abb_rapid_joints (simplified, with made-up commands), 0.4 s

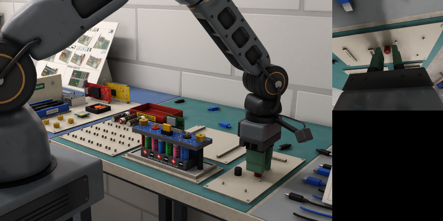R joints 33 49 90 0 41 59, 485 -272 834, -1 1 -100, -100 3 1, 24. Torso joints 515. Base. Camera -319 -603 1213, 78 56 -29, 58 -81 -1
MoveAbsJ [32.7,49.4,90.3,0.4,40.9,58.9], v10, fine, tool0;
g_MoveTo 23.6;
Set_torso [514.8];
Set_base [0.0,0.0,0.0];

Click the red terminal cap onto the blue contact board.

MoveAbsJ [32.7,50.6,90.4,0.3,39.2,59.0], v30, fine, tool0;
g_MoveTo 0.0;
Set_base [0.1,0.0,0.0];
